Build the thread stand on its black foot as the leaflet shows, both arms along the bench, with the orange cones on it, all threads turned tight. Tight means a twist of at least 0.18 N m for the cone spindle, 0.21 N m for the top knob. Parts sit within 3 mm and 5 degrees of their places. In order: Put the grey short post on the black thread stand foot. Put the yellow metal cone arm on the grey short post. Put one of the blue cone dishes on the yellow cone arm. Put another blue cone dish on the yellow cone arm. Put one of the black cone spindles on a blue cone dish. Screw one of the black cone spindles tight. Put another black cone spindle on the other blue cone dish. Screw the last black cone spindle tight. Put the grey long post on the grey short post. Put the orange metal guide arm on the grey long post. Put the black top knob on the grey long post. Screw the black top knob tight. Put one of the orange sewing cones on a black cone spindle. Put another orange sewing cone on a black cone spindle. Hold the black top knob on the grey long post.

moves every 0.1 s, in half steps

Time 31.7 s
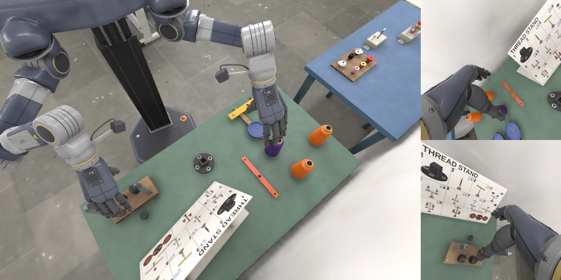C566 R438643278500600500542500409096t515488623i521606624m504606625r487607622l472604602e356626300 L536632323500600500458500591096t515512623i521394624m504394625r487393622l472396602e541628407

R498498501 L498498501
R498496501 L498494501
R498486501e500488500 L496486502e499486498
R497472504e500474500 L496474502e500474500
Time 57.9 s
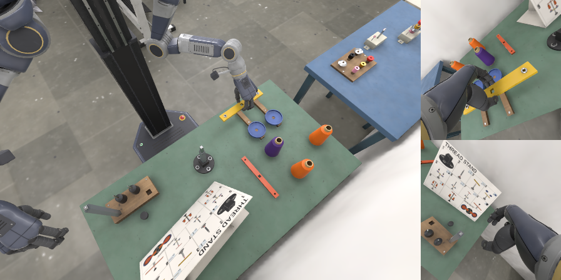C566 R404633254500600500579500439048t515515624i524578625m507578625r490540566l478539560e338617321 L533688378500600501439500579026t515473624i523432625m506432625r490457556l478458551e449650427

L457426442t502475492i499512497m499512496
L456426440t502477492i499511497m500511496
L455430438t502477493
L454438436t502478493
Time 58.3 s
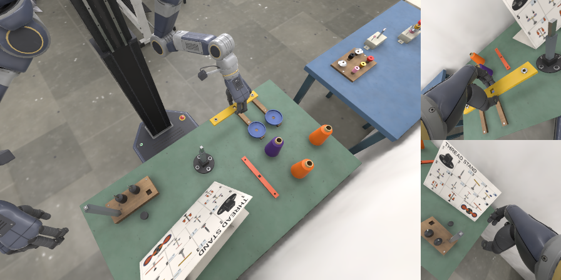C566 R404633254500600500579500439048t515515624i524578625m507578625r490540566l478539560e338617321 L523671364500600501439500579026t515473624i523432625m507431625r490457556l478458551e454651430

L448454430m499511496
L445468425i499510497
L441484421
L439494417
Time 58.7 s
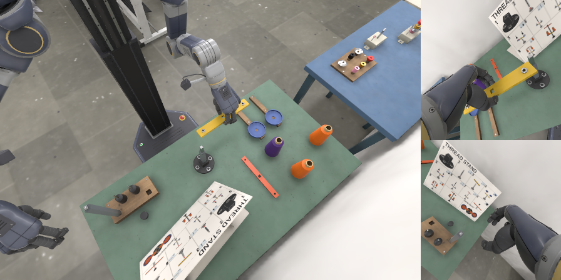C566 R404633254500600500579500439048t515515624i524578625m507578625r490540566l478539560e338617321 L510664347500600501439499579026t515473624i523431625m506431625r490457556l478458551e469653429

L439498417t502476492i499511497m500512496
L440498419t502475492i499512497e591490445
L445498425m499512495
L455498438
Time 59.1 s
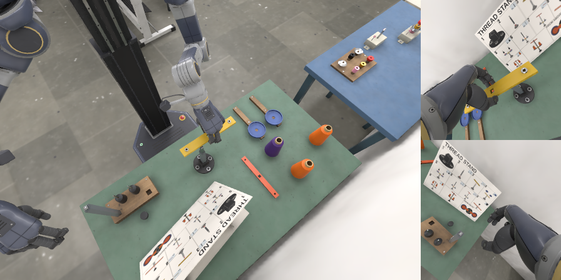C566 R404633254500600500579500439048t515515624i524578625m507578625r490540566l478539560e338617321 L497664328500600501439499579026t514473624i524431625m507431625r490457556l478458551e488651417

L465496457t502476492
L480496477
L491496491
hold
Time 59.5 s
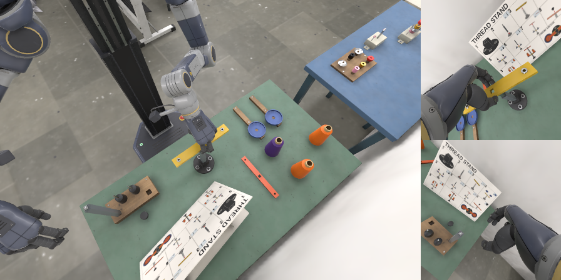C566 R404633254500600500579500439048t515515624i524578625m507578625r490540566l478539560e337617321 L491664321500600501439499579026t514473624i524432625m506432625r490457556l478458551e493649410

L502498504
hold
hold
hold
L499500503
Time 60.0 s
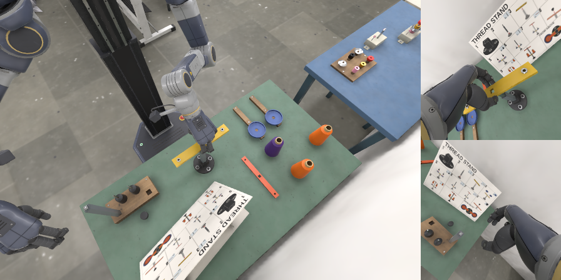C566 R404633254500600500579500439048t515515624i524578625m507578625r490540566l478539560e337617321 L492664321500600501439499579026t514473624i524432625m506432625r490457556l478458551e493649410

L500504504
L500508504
L501510502501502502500
L501508502
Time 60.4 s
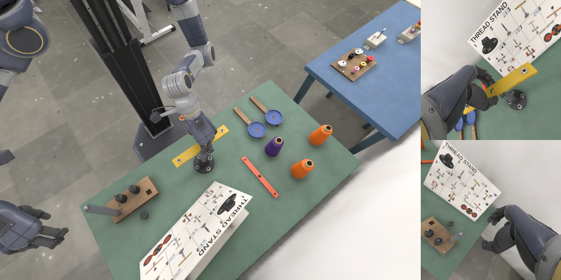C566 R404633254500600500579500439048t515515624i524578625m507578625r490540566l478539560e337617321 L492666321499600501439499580026t514473624i524432625m506432625r490457556l478458551e492650411

L502504504
L500506504
L499508503
L499508503
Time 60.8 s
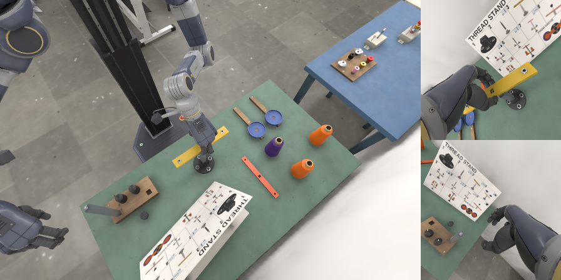C566 R404633254500600500579500439048t515515624i524578625m507578625r490540566l478539560e337617321 L492668321499600501440499580026t514473624i524432625m506432625r490457556l478458551e491650412

L499506503
hold
L502500504
hold
